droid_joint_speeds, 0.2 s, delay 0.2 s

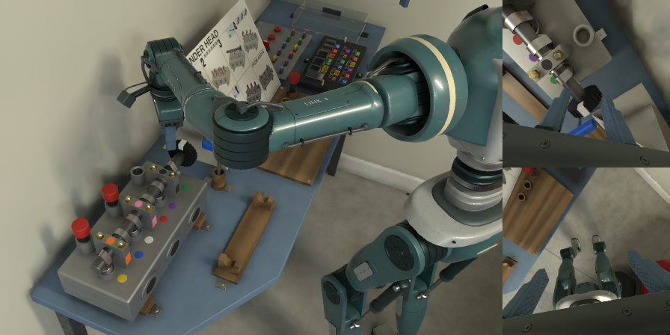R joints 120 32 -87 112 -59 97 -97, 342 -86 416, 0 0 -100, 0 -100 0, 110. L joints 54 92 -62 94 90 -82 -99, 359 552 192, 0 1 -100, 98 -18 0, 43. Torso joints 475. Base. Camera -415 815 942, 59 -37 -72, -47 -88 7

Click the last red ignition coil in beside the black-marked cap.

[0.00, 0.00, 0.00, 0.00, 0.00, 0.00, 0.00, 0.00, 0.07, -0.52, 0.08, 0.20, -0.27, -0.24, 0.64, 0.61, 0.000, 0.000, 0.000, 0.00]
